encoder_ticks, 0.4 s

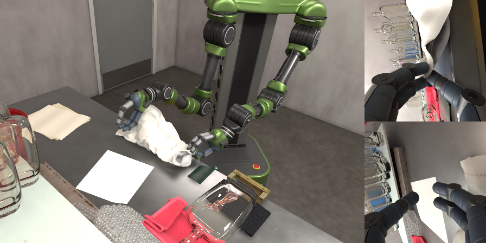R joints 48 8 119 10 -29 172, 509 -664 835, 63 -58 -51, -38 35 -86, 19, tips 0 -17 145, 12 19 147, -12 18 147. L joints -45 40 67 8 -60 -27, 616 -405 794, 42 -91 -6, 17 14 -98, 0, tips 0 8 145, 12 -3 146, -12 -2 147. Torso joints 335. Camera 1350 -570 1403, -83 13 -55, 11 99 7
2591,2144,3404,2162,1721,4005,19,0,-17,145,12,19,147,-12,18,147,1534,2503,2810,2140,1370,1743,0,0,8,145,12,-3,146,-12,-2,147,335

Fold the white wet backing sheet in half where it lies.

2540,2183,3434,2179,1650,4000,16,0,-17,145,12,16,147,-12,16,147,1534,2503,2810,2140,1371,1742,0,0,-9,136,12,9,140,-12,12,139,335
